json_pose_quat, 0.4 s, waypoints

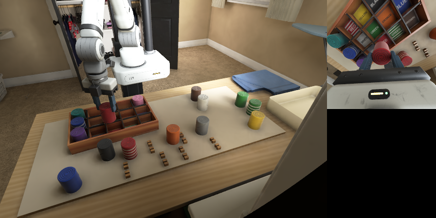R 515 -209 164, -1 0 -100, 56 83 0, 53. Base. Camera 1115 -190 559, -76 27 -59, 36 93 -2
{"arm": {"position": [0.515, -0.209, 0.164], "rotation": [0.003, -0.292, -0.956, 0.001], "gripper": 0.053}, "base": [0.000, 0.000, 0.000]}

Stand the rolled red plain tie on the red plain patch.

{"arm": {"position": [0.521, -0.196, 0.090], "rotation": [0.002, -0.292, -0.956, -0.001], "gripper": 0.045}}
